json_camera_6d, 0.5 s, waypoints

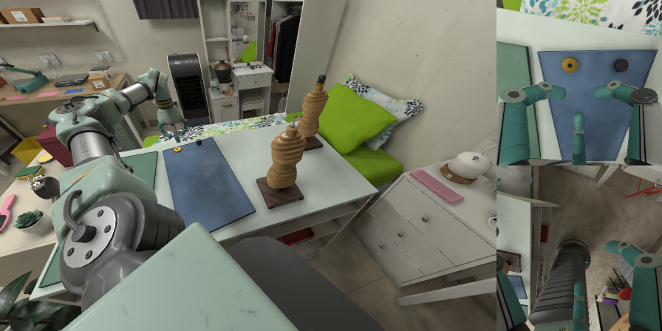R 564 36 236, 0 70 71, 4 71 -70, 131, tips 0 -112 126, 47 27 146, -47 27 146. L -320 -125 752, 0 71 70, 56 -58 58, 44, tips 0 31 132, 26 -15 132, -26 -15 133. Base. Head 43 45. Camera 543, 0 -70 -71
{"right": {"position": [0.564, 0.036, 0.236], "rotation": [0.999, -0.026, 0.028, 0.038, 0.710, -0.703], "gripper": 0.131, "thumb": [0.000, -0.112, 0.126], "index": [0.047, 0.027, 0.146], "middle": [-0.047, 0.027, 0.146]}, "left": {"position": [-0.320, -0.125, 0.752], "rotation": [-0.826, -0.394, 0.403, 0.563, -0.584, 0.584], "gripper": 0.044, "thumb": [0.000, 0.031, 0.132], "index": [0.026, -0.015, 0.132], "middle": [-0.026, -0.015, 0.133]}, "base": [0.000, 0.000, 0.000], "head": [0.751, 0.785]}

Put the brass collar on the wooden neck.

{"right": {"position": [0.564, 0.036, 0.236], "rotation": [0.999, -0.026, 0.029, 0.038, 0.710, -0.703], "gripper": 0.131, "thumb": [0.000, -0.111, 0.126], "index": [0.047, 0.027, 0.146], "middle": [-0.047, 0.027, 0.146]}, "left": {"position": [-0.354, -0.105, 0.799], "rotation": [-0.834, -0.388, 0.391, 0.551, -0.594, 0.586], "gripper": 0.044, "thumb": [0.000, 0.030, 0.132], "index": [0.026, -0.015, 0.133], "middle": [-0.026, -0.016, 0.133]}, "base": [0.000, 0.000, -0.001], "head": [0.750, 0.785]}
